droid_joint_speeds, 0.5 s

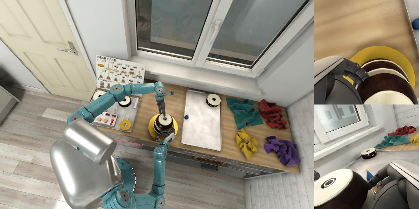R joints 40 26 -44 113 13 -53 101, 567 -19 135, 30 82 -49, 94 -34 -1, 41, tips 15 8 124, 15 85 125, 6 44 72. L joints 96 19 -81 50 106 -89 101, 603 80 167, -29 -83 -48, -16 -45 88, 59, tips 15 -10 124, 25 -85 125, 7 -84 125. Torso joints 259. Base. Camera 200 -291 1263, 33 37 -87, 82 -56 7

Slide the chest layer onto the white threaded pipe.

[0.00, 0.06, 0.01, 0.06, 0.05, -0.08, -0.03, 0.50, 0.000, -0.007, 0.000, 0.000, 0.005, 0.000, 0.000, 0.000, 0.002, 0.00, 0.01, 0.00, -0.05, -0.01, -0.02, -0.05, 0.36, 0.000, 0.000, 0.000, -0.002, -0.001, 0.000, 0.000, 0.000, 0.000, 0.000, 0.000, 0.000, 0.000]
